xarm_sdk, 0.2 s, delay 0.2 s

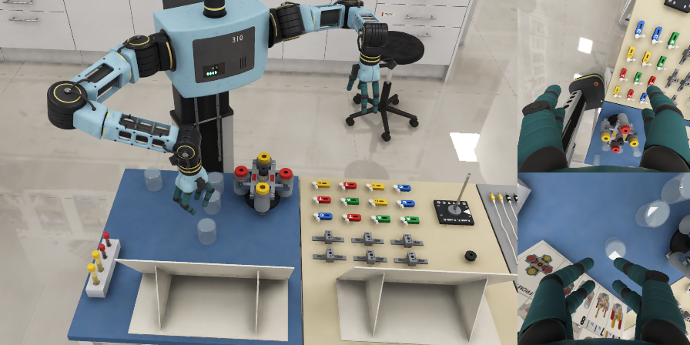R 379 -224 180, 0 2 -100, -27 96 2, 26, tips 19 -21 131, 19 21 131, -19 21 131, -19 -21 131. L 302 390 305, 0 0 -100, 96 -26 0, 112, tips 19 66 131, 19 -66 131, -19 -66 131, -19 66 131. Base. Camera 1329 -541 1226, -64 35 -68, 46 89 2
right.set_servo_cartesian([379.1, -224.0, 179.7, 179.0, 0.4, -164.5])
right.set_gripper_position(195)
right.move_thumb(18.8, -20.7, 130.8)
right.move_index(18.6, 21.1, 131.3)
right.move_middle(-18.6, 20.5, 130.8)
right.move_ring(-18.6, -20.7, 131.1)
left.set_servo_cartesian([302.4, 389.7, 305.4, -179.9, 0.1, 74.7])
left.set_gripper_position(850)
left.move_thumb(18.6, 66.1, 131.0)
left.move_index(18.6, -66.1, 131.0)
left.move_middle(-18.6, -66.1, 131.0)
left.move_ring(-18.6, 66.1, 131.0)
base.move(0.0, 0.0, 0.0)

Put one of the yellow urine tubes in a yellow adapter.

right.set_servo_cartesian([399.0, -362.4, 178.9, 180.0, 0.2, -173.9])
right.set_gripper_position(197)
right.move_thumb(18.8, -21.0, 131.3)
right.move_index(18.6, 21.4, 131.5)
right.move_middle(-18.6, 21.0, 131.2)
right.move_ring(-18.6, -20.6, 131.4)
left.set_servo_cartesian([302.5, 389.7, 305.4, -179.8, 0.1, 74.6])
base.move(-0.1, 0.0, 0.0)
